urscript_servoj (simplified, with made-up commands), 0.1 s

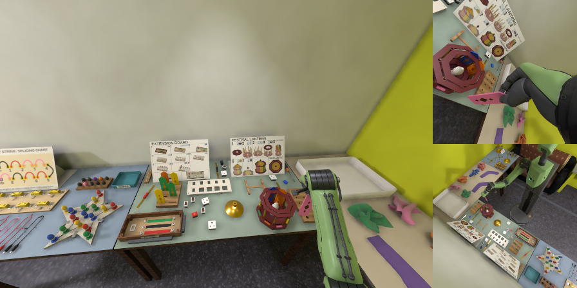R joints 25 22 103 -93 -11, 563 -361 1087, -7 -44 -89, 100 -3 -7, 0, tips 14 40 124, 23 54 125, 6 53 126, -10 43 56. Torso joints 856. Base. Camera 138 8 1629, 81 8 -58, 10 -99 0
servoj([0.4370, 0.3862, 1.7962, -1.6222, -0.1982])
rq_move(255)
set_thumb([0.014, 0.040, 0.124])
set_index([0.023, 0.054, 0.125])
set_middle([0.006, 0.053, 0.126])
set_ring([-0.010, 0.043, 0.056])
set_torso([0.856])
set_base([0.000, 0.000, 0.0000])

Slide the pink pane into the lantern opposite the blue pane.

servoj([0.3959, 0.2831, 1.9105, -1.5987, -0.3276])
set_thumb([0.015, 0.056, 0.118])
set_index([0.022, 0.046, 0.122])
set_middle([0.005, 0.044, 0.121])
set_base([0.000, 0.000, -0.0001])
